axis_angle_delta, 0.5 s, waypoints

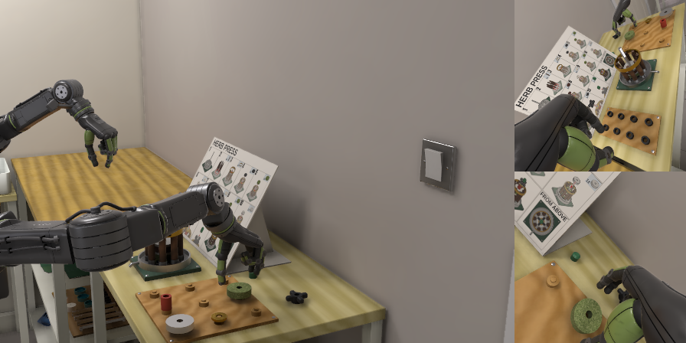R 552 -313 59, -1 1 -100, 98 18 -1, 77, tips 15 1 125, 24 92 125, 6 93 125, -10 40 66, -21 39 59. L 425 244 214, 0 0 -100, -64 77 0, 12, tips 15 -28 124, 15 -66 126, 7 -43 74, -10 -40 66, -21 -39 60. Base. Camera -75 -1425 614, 50 83 -24, 86 -52 0

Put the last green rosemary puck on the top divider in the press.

right position: 0.2 -0.4 -1.0; rotation: -0.51 -0.55 -0.66 0.7; gripper: 7.7; thumb: 0.0 0.0 0.0; index: 0.0 0.0 0.0; middle: 0.0 0.1 0.1; ring: 0.0 0.0 0.0; little: 0.0 0.0 0.0
left position: 0.0 0.0 0.0; gripper: 1.1; thumb: 0.0 0.0 0.0; index: 0.0 0.0 0.0; middle: 0.0 0.0 0.0; ring: 0.0 0.0 0.0; little: 0.0 0.0 0.0
base: 0.0 0.0 0.0
